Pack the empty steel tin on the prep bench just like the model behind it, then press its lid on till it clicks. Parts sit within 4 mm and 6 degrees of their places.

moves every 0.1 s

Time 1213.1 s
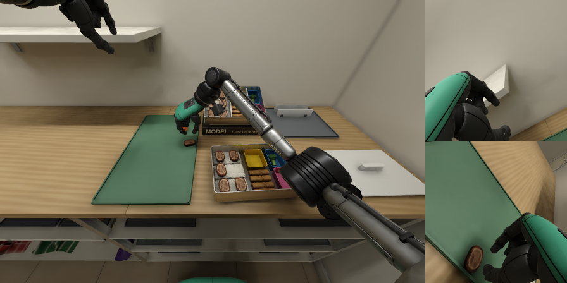C542 R477583354495598519402499482011t515526624i516560626m507544574r490540566l478539559e552563291 L444510343500582558503558419020t516478624i515428626m506457574r490460566l479461560e380519250 E500534

R500487500t499500500i500506500
R498491500500501500500t500493500i500514500
R497496500500502500500t500487500i499520500
Rt500483500i499520500
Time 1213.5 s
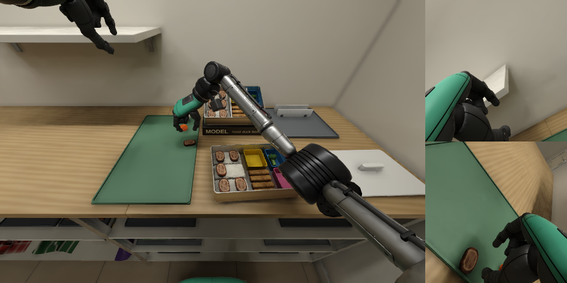C542 R476580354496598519401499484026t515519624i515575626m507544574r490540566l478539559e551561292 L444510343500582558503558419020t516478624i515428626m506457574r490460566l479461560e380519250 E500534

Rt500487500
hold
hold
hold
hold
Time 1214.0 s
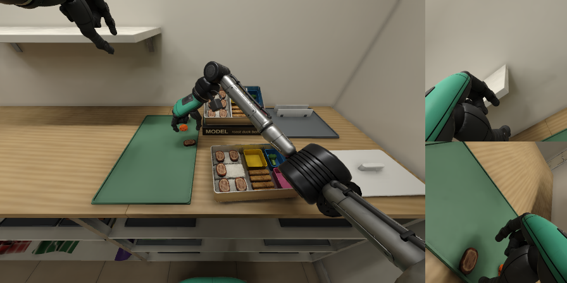C542 R476580354496598519401499484041t515508624i515585626m507544574r490540566l478539559e551562292 L444510343500582558503558419020t516478624i515428626m506457574r490460566l479461560e380519250 E500534

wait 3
R500501500
R502506500500499500500
R503512499500498501500
R503519499
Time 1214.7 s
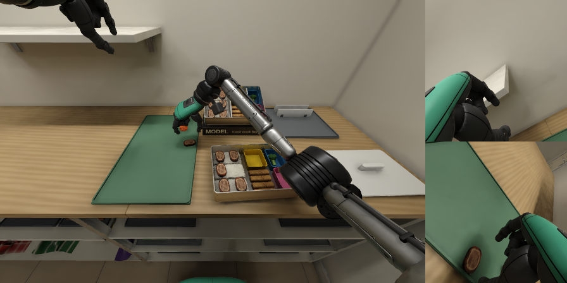C542 R477583354495598519402498482041t515508624i515585626m507544574r490540566l478539559e552563291 L444510343500582558503558419020t516478624i515428626m506457574r490460566l479461560e380519250 E500534

R502523500
R501525500
R500524500
R500519500
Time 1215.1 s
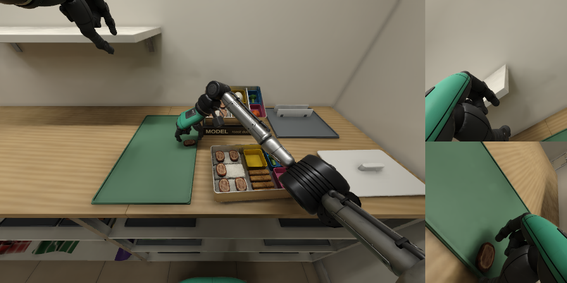C542 R477593354494598519402498482041t515508624i515585626m507544574r490540566l478539559e552567289 L444510343500582558503558419020t516478624i515428626m506457574r490460566l479461560e380519250 E500534

R500513500
R500507500
hold
hold
Ri501501500
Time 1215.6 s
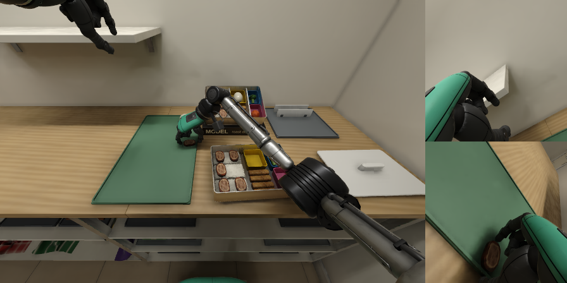C542 R477596354494598519402498483041t515508624i515585626m507544574r490540566l478539559e552569289 L444510343500582558503558419020t516478624i515428626m506457574r490460566l479461560e380519250 E500534

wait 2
R500500499t500503500i501498500
Rt500505500i500496500
Rt500505500i500495500
Rt500504500
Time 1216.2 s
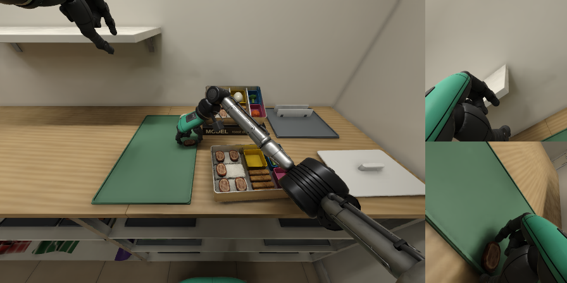C542 R477596354494598519402498483036t515513624i515583625m507544574r490540566l478539559e552569289 L444510343500582558503558419020t516478624i515428626m506457574r490460566l479461560e380519250 E500534

Rt500504500i500495500
Ri501495500
Rt500498500
Rt500498500i500495500
Ri500495500
Ri500495500
Ri501495500
